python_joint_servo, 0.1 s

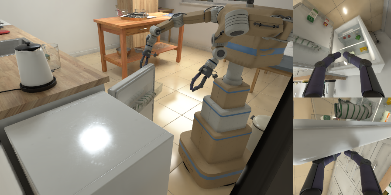R joints 78 46 -101 56 -40 17 65, 555 -388 825, 39 32 -86, 64 58 50, 7, tips 0 -11 146, 0 13 146. L joints 103 6 -123 124 -73 -37 119, 396 146 893, 55 0 -84, 0 100 0, 4, tips 0 11 146, 0 -10 147. Torso joints 512. Base. Camera 932 1022 1409, -24 -83 -51, -96 27 2
right.servo_j([1.357, 0.796, -1.768, 0.971, -0.692, 0.294, 1.132])
right.gripper.move(0.007)
right.move_thumb(0.000, -0.011, 0.146)
right.move_index(0.000, 0.013, 0.146)
left.servo_j([1.793, 0.101, -2.142, 2.164, -1.271, -0.647, 2.078])
left.gripper.move(0.004)
left.move_thumb(0.000, 0.011, 0.146)
left.move_index(0.000, -0.010, 0.147)
torso.move(0.512)
base.move(0.000, 0.000, 0.000)

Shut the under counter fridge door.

right.servo_j([1.336, 0.877, -1.734, 1.208, -0.671, 0.154, 1.151])
right.gripper.move(0.000)
right.move_thumb(0.000, -0.006, 0.146)
right.move_index(0.000, 0.009, 0.146)
left.servo_j([1.793, 0.102, -2.143, 2.163, -1.270, -0.647, 2.075])
left.gripper.move(0.000)
left.move_thumb(0.000, 0.006, 0.146)
left.move_index(0.000, -0.004, 0.147)
